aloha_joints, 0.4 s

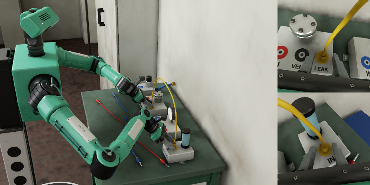R joints 51 52 -66 113 -161 82 81, 644 -323 70, 67 -29 -68, -39 -92 1, 42. L joints 60 30 -78 110 -161 82 75, 642 70 78, 73 -3 -68, -4 -100 0, 42. Torso joints 666. Base. Camera 150 -1611 1103, 21 85 -48, 97 -25 0
[1.039, 0.519, -1.360, 1.916, -2.814, 1.424, 1.312, 0.39, 0.882, 0.915, -1.156, 1.971, -2.818, 1.435, 1.419, 0.39, 0.666, 0.000, 0.000, 0.000]

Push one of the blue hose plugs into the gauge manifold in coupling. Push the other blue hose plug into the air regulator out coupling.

[1.104, 0.543, -1.353, 1.964, -2.637, 1.490, 1.169, 0.39, 0.949, 0.941, -1.175, 2.026, -2.682, 1.492, 1.219, 0.39, 0.666, 0.000, 0.000, 0.000]
